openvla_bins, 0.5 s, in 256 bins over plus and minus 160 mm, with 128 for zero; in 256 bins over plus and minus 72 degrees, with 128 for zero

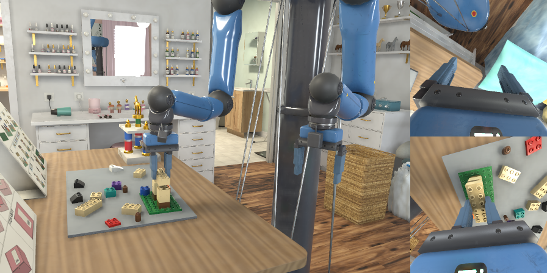R -132 111 1010, -3 98 20, -94 5 -35, 30. L 291 97 886, -3 98 20, 77 15 -62, 94. Base. Camera 424, 3 -98 -20

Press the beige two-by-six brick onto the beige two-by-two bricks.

128 135 129 128 128 128 1 128 128 128 128 128 128 255 128 128 128
